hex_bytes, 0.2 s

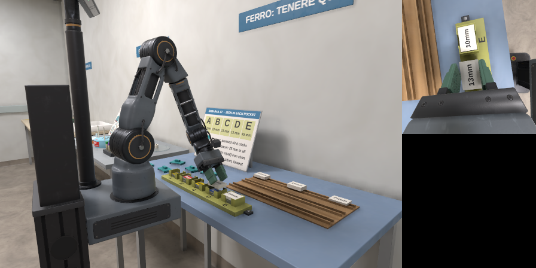R 57 321 911, 40 76 -51, -79 0 -62, 39. Base. Camera 395, 0 17 99, 100 2 0

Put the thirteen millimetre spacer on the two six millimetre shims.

7E68147FC8027F27FCB45800800800
